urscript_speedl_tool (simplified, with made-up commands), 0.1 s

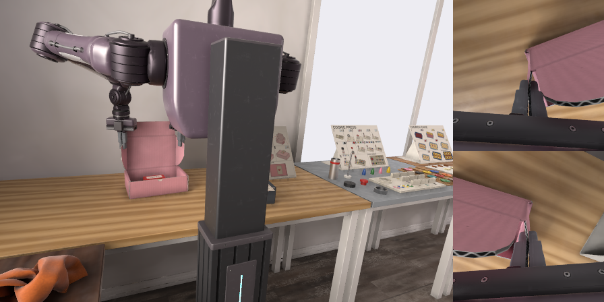R -200 265 1203, -5 100 7, 67 -2 75, 2. L -429 264 1091, -1 100 8, 100 1 2, 2. Base. Camera 1261, 1 23 97, 100 -6 0

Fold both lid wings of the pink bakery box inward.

right: speedl(in_tool([-0.018, -0.029, 0.007, -0.07, 0.14, 0.63]), a=5)
right: rq_move(255)
left: speedl(in_tool([-0.013, 0.034, 0.003, 0.06, 0.11, -0.69]), a=5)
left: rq_move(255)
set_base([0.000, 0.000, 0.00])
